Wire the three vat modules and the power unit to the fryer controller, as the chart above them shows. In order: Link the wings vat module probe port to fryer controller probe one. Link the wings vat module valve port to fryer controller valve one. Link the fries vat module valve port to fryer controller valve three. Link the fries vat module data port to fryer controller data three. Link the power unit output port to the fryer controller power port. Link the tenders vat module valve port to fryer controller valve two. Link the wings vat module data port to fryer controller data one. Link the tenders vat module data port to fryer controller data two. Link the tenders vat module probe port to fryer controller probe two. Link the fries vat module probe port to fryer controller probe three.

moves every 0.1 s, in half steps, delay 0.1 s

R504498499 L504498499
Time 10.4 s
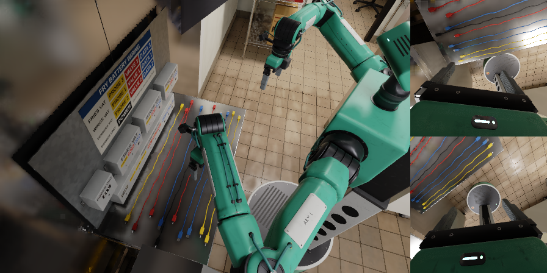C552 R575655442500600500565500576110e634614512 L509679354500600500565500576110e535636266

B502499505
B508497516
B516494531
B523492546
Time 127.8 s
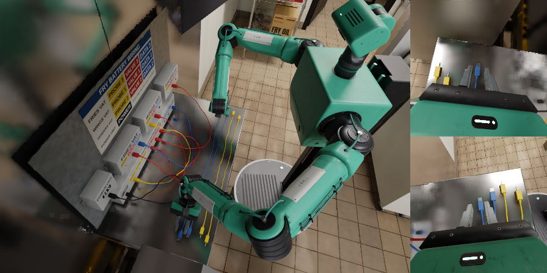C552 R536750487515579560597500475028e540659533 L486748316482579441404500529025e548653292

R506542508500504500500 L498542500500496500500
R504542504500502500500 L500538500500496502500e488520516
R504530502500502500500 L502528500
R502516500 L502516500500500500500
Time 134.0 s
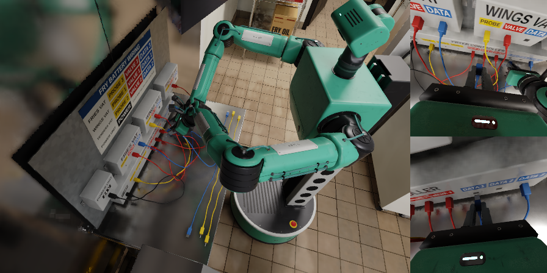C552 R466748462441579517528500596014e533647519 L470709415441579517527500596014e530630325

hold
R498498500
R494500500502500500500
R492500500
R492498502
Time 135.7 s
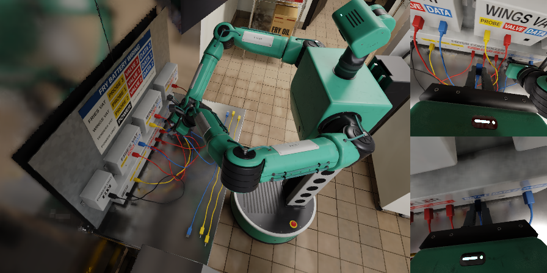C552 R462748463443580517528499596014e532649518 L470709415441579517527500596014e530631325

R486496504
R494496502
R504496500
hold
R504496498
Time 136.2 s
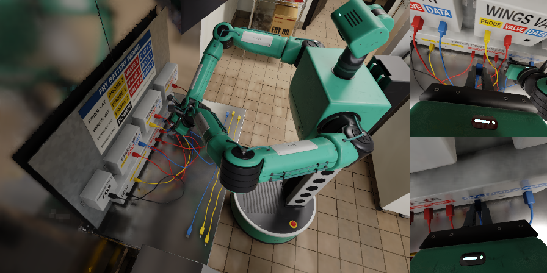C552 R462748463442579518528499596014e532649518 L470709415441579517527500596014e530630325

hold
hold
hold
R496496502
R490496502
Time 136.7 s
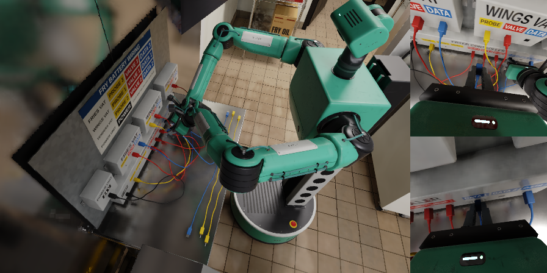C552 R462748463442579518528499596014e532649518 L470709415441579517527500596014e530630325

R490496504
R490496504500500502514
R494496502 L500500500500502500500
R506500498
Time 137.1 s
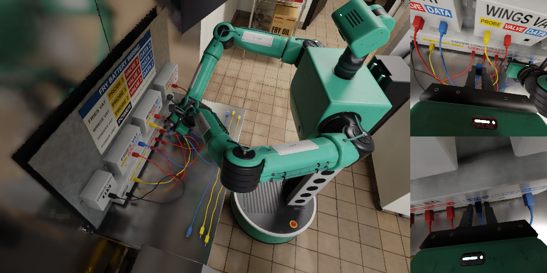C552 R460748463442579518528499596028e532649518 L470709415441579517528500596014e530630325

R514492496
R520484495
R534472491
R552462487
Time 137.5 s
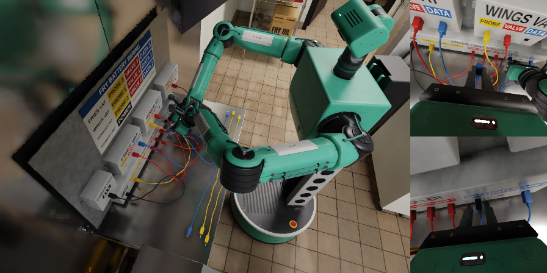C552 R463746462441579518528499596028e533648519 L470709415441579517528500596014e530630325

R568450480
R577444478
R582442480500502500500
R582440486500506500500e506460504
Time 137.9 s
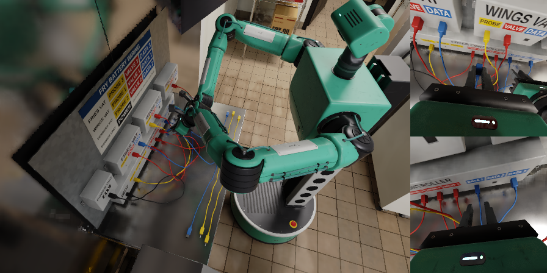C552 R481733458441579517528500596028e535639523 L470709415441579517528500596014e530630325

R576442498502514500500e506462506 L502498502
R568444512502524500500e506470506 L504498508
R561448524500530500500e508474510 L507500526
R557450533500536498500 L509498546
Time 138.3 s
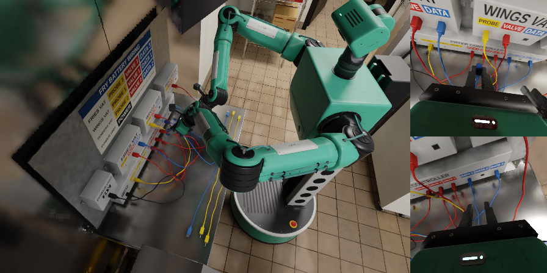C552 R496721459444579526543500590028e537632525 L470709418441579517528500596014e529630327

R559456538500538498500 L514498566e483504556
R561464538500538500500 L516498578e482504572
R567478540500538500500 L516498584e482510578
R571490540502538500500 L512498582e486512576
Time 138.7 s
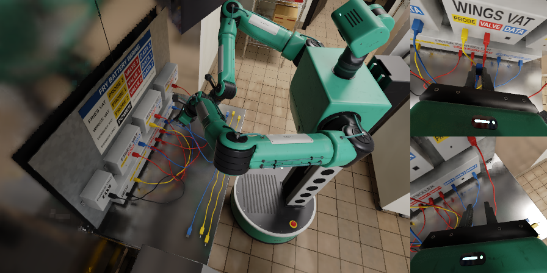C552 R509713468454579541566500575028e539628529 L473709434441579517528501596014e526631342

R573502540502538500500 L500500572e490512568
R573508538500536498500 L483498556e493512556
R575510538500536498500 L465498539e495514544
R577510538502538500500 L455498523
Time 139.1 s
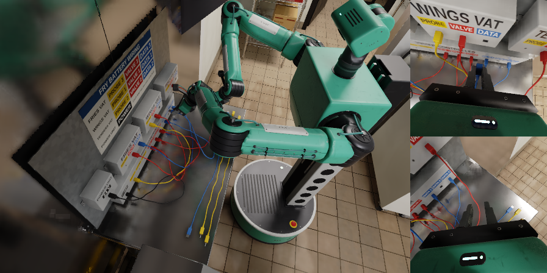C552 R525715477467579552584500554028e541632532 L469709447441579517528501596014e524633355

R575508538502538500500 L458498513
R573510536500536500500e508502512 L472498509
R565522530500536500500e502494502 L486496504
R553534525500538500500e500516504 L496496500
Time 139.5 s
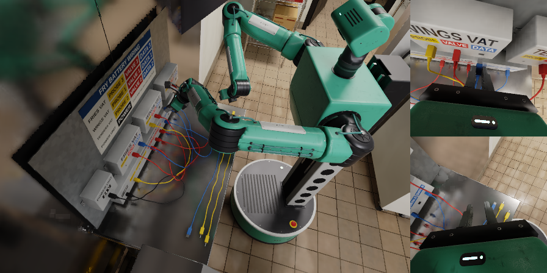C552 R540718485482579559596500528028e542633535 L462709450441579517528500596014e524635358

R534550517500538498500e498542504
R520566511500536498500e494552500
R512572508500536500500
R510574506500536500500
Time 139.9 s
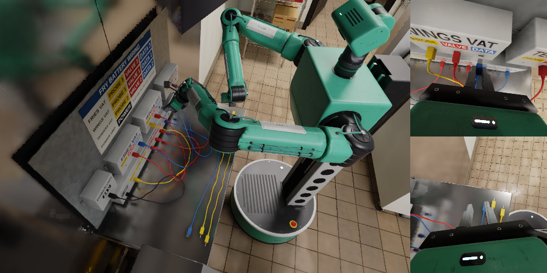C552 R545730488498579562600500504028e541640536 L461709450441579517528500596014e524635358

R510572504500534500500
R508566504500530502500
R506550502500524502500
R504530500498516500500e508536508
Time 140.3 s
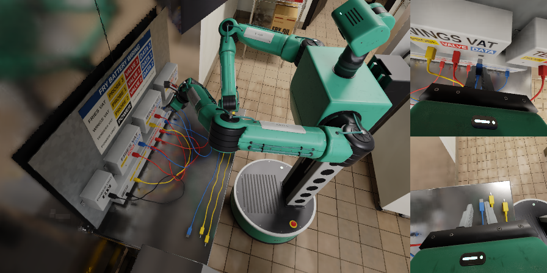C552 R547746490514578561597500477028e541654535 L461709450441579517528500596014e524635358

R502512498e508524510
R504502500
hold
hold
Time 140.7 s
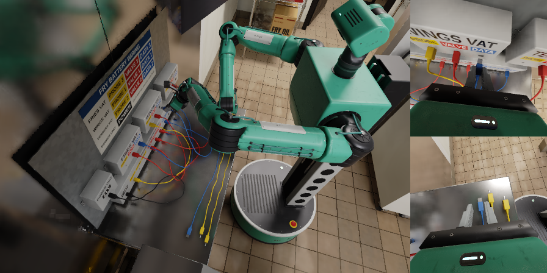C552 R547748490516579559597500474028e542657537 L461709450441579517528500596014e524636358

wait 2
R500498496
hold
R502496496
hold
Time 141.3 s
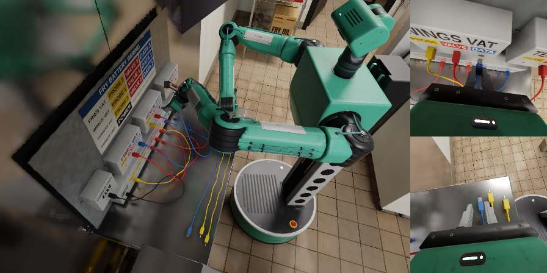C552 R547748490516579559597500474028e542657537 L461709450441579517528500596014e524636358

R502498498
hold
L500498498
L496498500500498502500
L494498502
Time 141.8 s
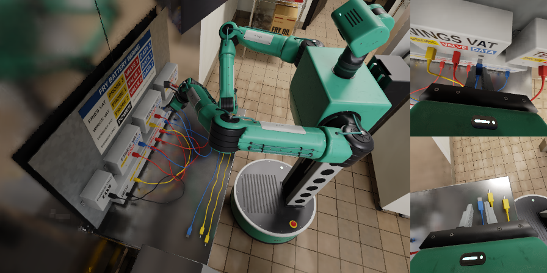C552 R547748489516579559597500474028e542657537 L461709450440578517528501596014e524636359

L494498502
L494498502
L492498500
L492498500
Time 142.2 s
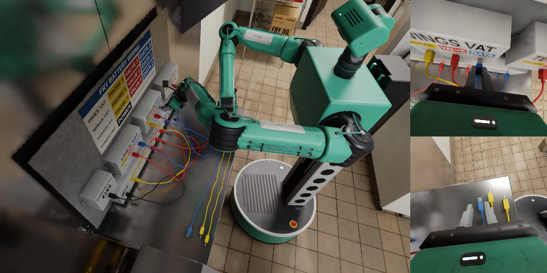C552 R547748489516579559597500474028e542657537 L459709451440578517527501596014e524637360

L492498500
L492496500
L490498500
L488498502
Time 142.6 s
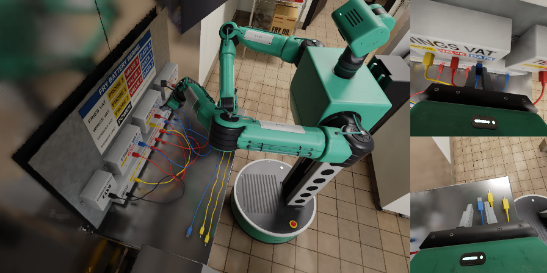C552 R547748489516579559597500474028e542657537 L458709451441579516527501596014e524637361

L488498502
L486498502
L482498502
L482498502
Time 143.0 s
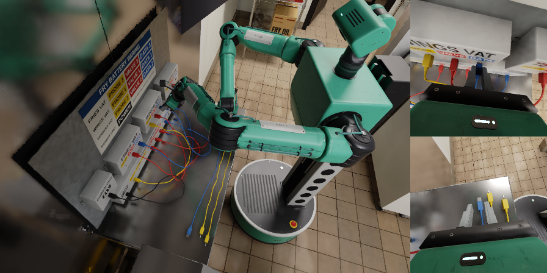C552 R547748489516579559597500474028e542657537 L456709452441579516528501596014e524638362

hold
hold
hold
L498498498e500494504
L506496496
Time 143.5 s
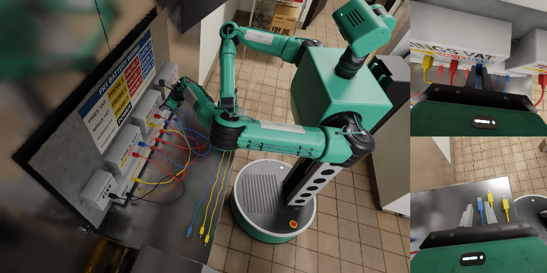C552 R547748489516579559597500474028e542657537 L456709452441579516527501596014e524637362

hold
L506496498
L506496498
hold
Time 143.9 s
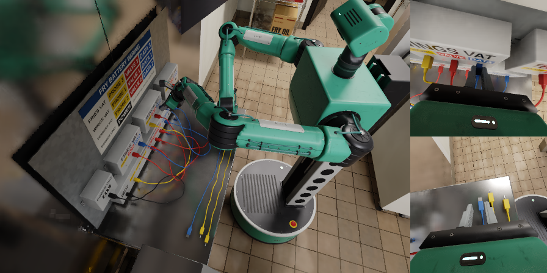C552 R547748490516579559597500474028e542657537 L456709452440578517527501596014e524637362

L504496498
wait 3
L504496498500500500514
hold
hold
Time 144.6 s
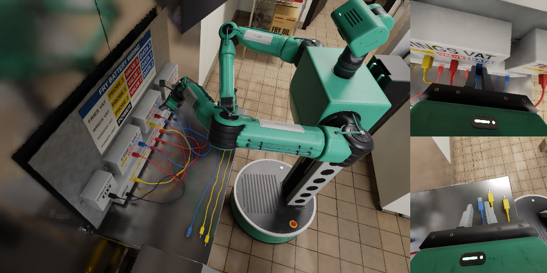C552 R547748489516579559597500474028e542657537 L456709452440578517527501596026e524637362

hold
hold
L508496496
L518490492
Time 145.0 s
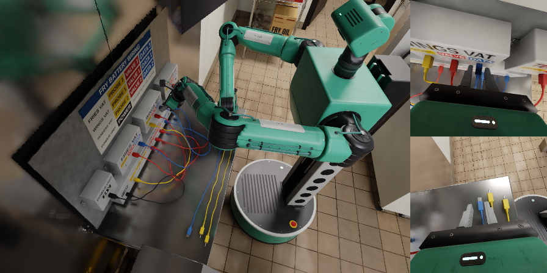C552 R547748489516579559597500474028e542657537 L457709451440578517527501596028e524636361

L534482487
L550478483
L563482470500496500500e503476470
L569490458500494500500e505474462
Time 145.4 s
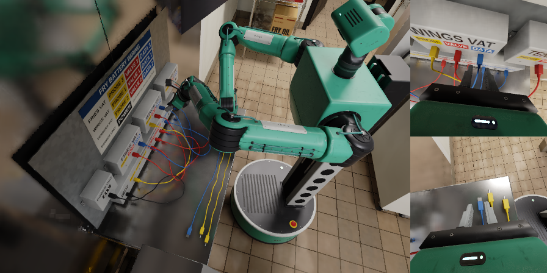C552 R547748489516579559597500474028e542657537 L467705448440578516526501596028e524632355

L560500436500488500500e505486454
L542508417500480500500e507492444
L528516403500474498500e507502444
L519522395500470498500e508506440
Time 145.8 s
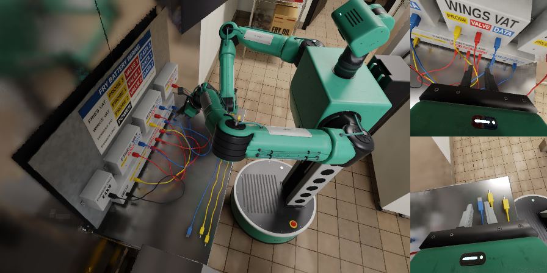C552 R547748489516579559597500474028e542657537 L477707431438578508513500599028e526629343

L517522392500470500500e510506438
L519518391498470500500e512506438
L525514391498468498500e514508442
L529510395500468500500e518504440
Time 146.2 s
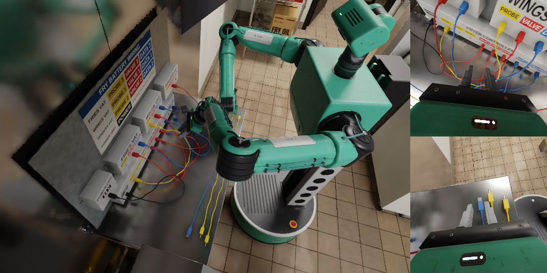C552 R547748489516579559597500474028e542657537 L481711408438578493490500599028e529630329

L533504395500470500500e522500437
L539500397500470500500e526496435
L543500397500470500500e528498439
L543500397498470498500e530502439
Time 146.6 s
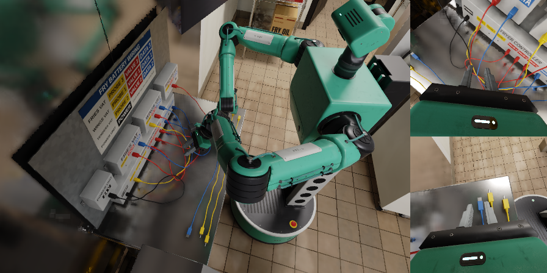C552 R547748489516579559597500474028e542658537 L490712385441578480468499595028e535629314

L541498397498468498500e534502435
L541498397500468500500e540504433
L539500397500470500500e544504435
L533500397498470498500e544506441
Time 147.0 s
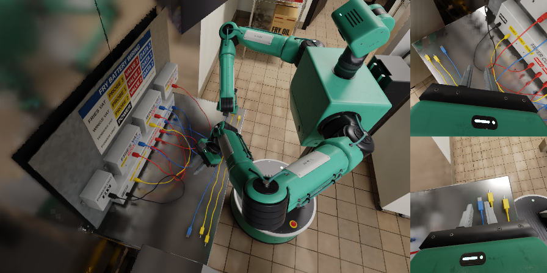C552 R547748489516579559597500474028e542658537 L499712362447578467447499585028e544630299

L519504399498470498500e545508443
L503508400500470500500e545512447
L489512398500470500500e545524449
L479516399498468500500e539540455
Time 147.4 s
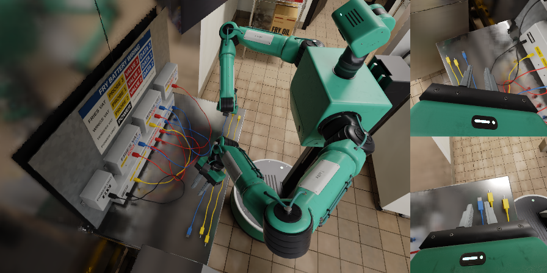C552 R547748489516579559597500474028e542657537 L500715340457579457429500570028e555633286

L480528410498468500500e527538467
L484544426500470500500e510532488
L491564450500470500500e488532506
L497582470500470500500e471540523
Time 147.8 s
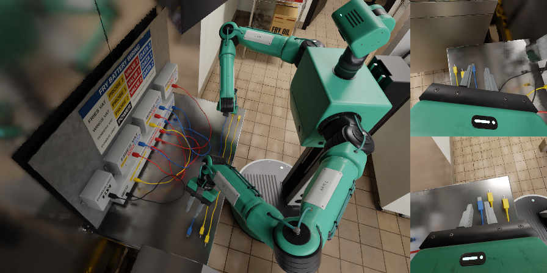C552 R547748489516579559597500474028e542657537 L497725323469579447414500551028e558641282

L502590484500472502500e467546527
L504588490500474500500e467550533
L504568494500480500500e475538525
L504546498500488500500
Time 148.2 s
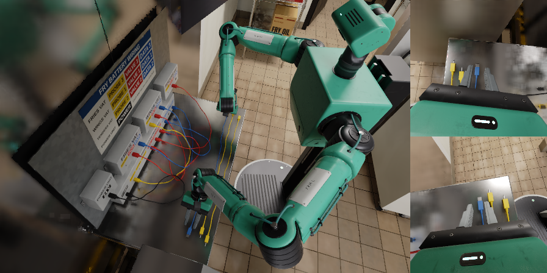C552 R547748489516579559597500474028e542658537 L496743320480579442406500533028e552650288

L504522500500494502500
L502506500
L500498500500500500500
hold
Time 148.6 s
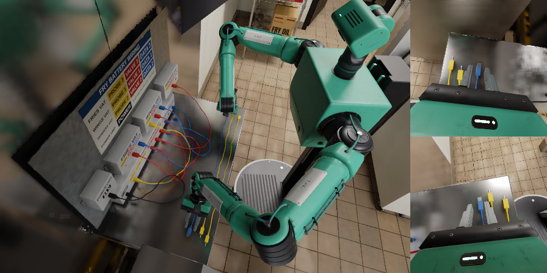C552 R547748489516579559597500474028e542658537 L497747319481579441405500531028e551652289

L502498502
R504514504 L500512502e498518504
R508530508 L498528502e500538504
R506542508 L498538500
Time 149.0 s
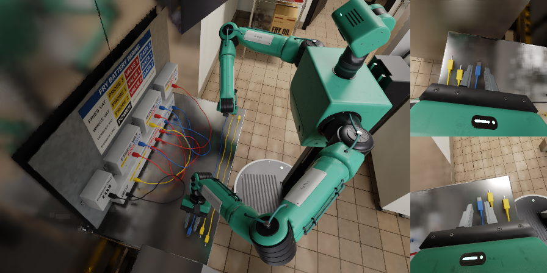C552 R548751490516579559597500474028e542659536 L496750320481579441405500531028e551656289

R504544506 L498540500
R504534504 L500530502
R504520502 L502518502
R502508500 L502506500
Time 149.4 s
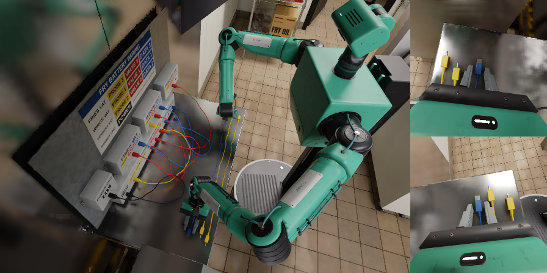C552 R548759491516579560597500474028e543664535 L496757320481579441405500531028e550661291

hold
hold
hold
R502504500500500502472 L502498502500500500472
hold
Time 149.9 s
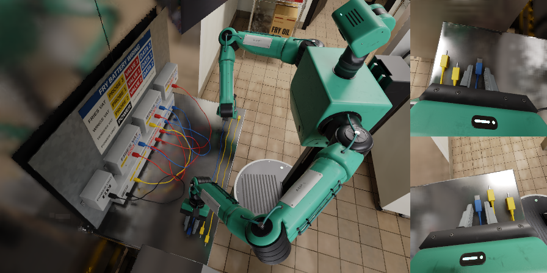C552 R548759491516578560597499474027e542664535 L496757320481579441405500531028e550661291

hold
hold
R498500500 L500496502
R496492498 L502488504
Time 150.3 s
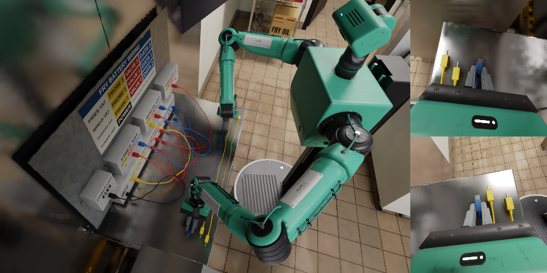C552 R549759490516578560597500474014e542664535 L496757320481579441405500531014e550661291

R496478496498498500500 L502476508500502500500
R492462494500494500500 L502464516500506500500
R484452496500486500500 L499454528500510500500
R476450505500476500500 L493452538500518500500e492474504
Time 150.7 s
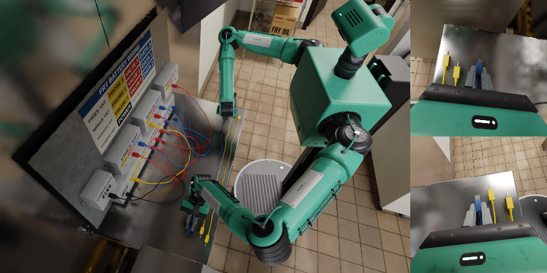C552 R547755490515579560597500476014e542661535 L496753322480579442406500533014e550659290

R468452511500468500500 L489454544500526500500e488474510
R464454513500464500500 L487454550500530500500e488474510
R462454513500464500500 L487454552500532502500e490474508
R462454513502464500500 L487456552500534502500e492474506
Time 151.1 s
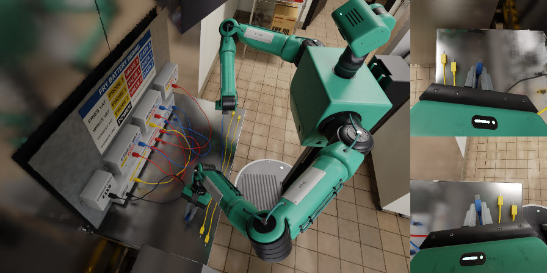C552 R539743491499579561600500502014e542650537 L493742332468579447415500552014e548652291

R462454513502464502500 L485454552500534500500
R464454513500464502500 L485454552500532500500
R462454511500464500500 L487454554500532500500
R462454511500462500500e521450521 L487456554500534500500
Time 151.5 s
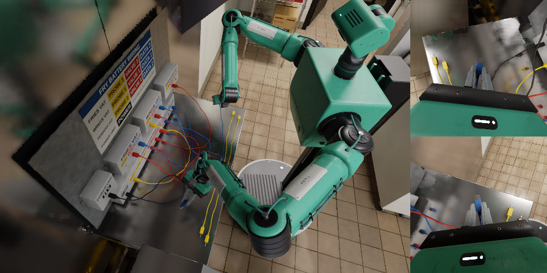C552 R530733494482579559595500530014e545639541 L489732344456579457431500572014e547646293

R462456511500462500500e523452519 L485458552500532500500
R460458511500464500500e531474533 L485462554500532500500
R458462513500464500500e539494545 L484466558502534502500
R454468515500464502500e543506549 L480472563502534502500
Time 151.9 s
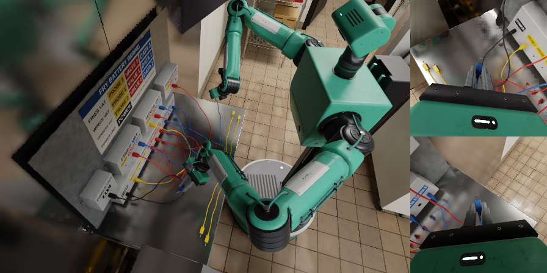C552 R522725496468579552585500553014e550633546 L486724355448579468448500585014e546642295

R450470515500464502500e545512549 L480474565500532500500
R448472515500464502500 L480476565500532500500
R448474515500462502500 L480476565500534500500e485484522
R450472513500462500500 L480478563502534500500e485484524
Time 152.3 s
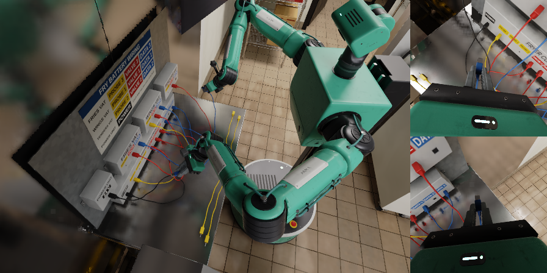C552 R509718500453579539564500577014e562633558 L481718371441579484474500597014e542638300

R452472513500464500500e543506533 L482478562502532500500e483486526
R452472513500464500500e543516535 L482478562500532502500
R450476515500466502500 L484480564500534502500
R446482515500472502500 L492482566502532500500
